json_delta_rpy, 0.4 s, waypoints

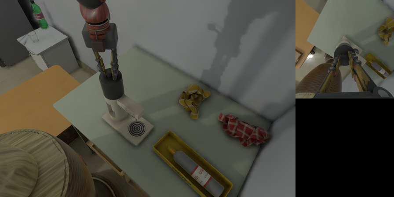R 453 95 325, 1 0 -100, 68 -73 1, 27. Camera 219 -325 801, 42 40 -81, 71 -71 2

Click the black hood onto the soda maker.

{"arm": {"position": {"x": -0.1, "y": 0.0, "z": 0.0}, "rotation": {"roll": 0.2, "pitch": 0.1, "yaw": -0.1}, "grip": 0.42}}
